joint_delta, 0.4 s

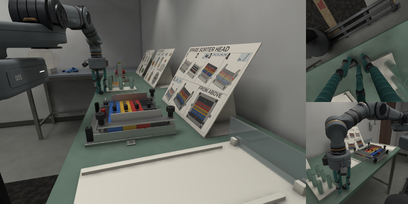R joints -32 -49 74 43 -21 75 45, 277 587 23, 0 0 -100, -26 97 0, 38. Torso joints 815. Base. Camera 373 -453 248, 21 93 -30, 97 -23 -2

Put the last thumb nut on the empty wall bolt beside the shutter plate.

R498502508497503493502487
